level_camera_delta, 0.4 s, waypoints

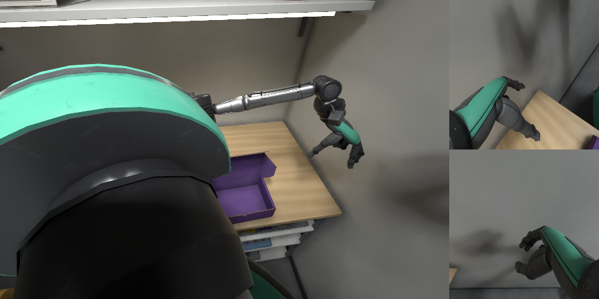R 383 173 135, 21 98 1, 96 -21 -18, 31, tips 15 24 124, 24 70 126, 6 70 125, -10 40 66, -21 39 59. L 324 391 341, -9 99 -7, -96 -7 28, 96, tips 15 12 123, 24 -103 125, 6 -106 125, -10 -40 66, -21 -39 60. Base. Head 60 45. Camera 648, -1 71 70, 100 1 0

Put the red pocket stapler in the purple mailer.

R500500500500500500499t500500500i500498500m500499500r500500500l500500500 L499500499500500500500t500500500i500497499m500501500r500500500l501500500 B457521531
